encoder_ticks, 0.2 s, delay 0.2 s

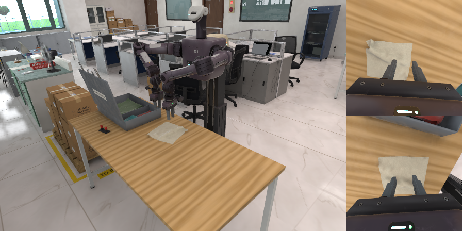R joints 97 42 -118 121 -66 -8 58, 367 -153 985, 0 1 -100, -95 -31 0, 40. L joints 93 21 -110 105 -71 -3 101, 404 49 992, 0 0 -100, 96 29 0, 40. Torso joints 865. Base. Camera 1232 1124 1674, -56 -70 -44, -77 64 -5
3147,2522,705,3423,1292,1961,2709,40,3106,2284,791,3248,1243,2018,3194,40,865,0,0,2048

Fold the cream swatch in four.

3163,2555,697,3357,1293,1995,2609,40,3079,2229,809,3286,1224,1986,3310,40,869,0,0,2048
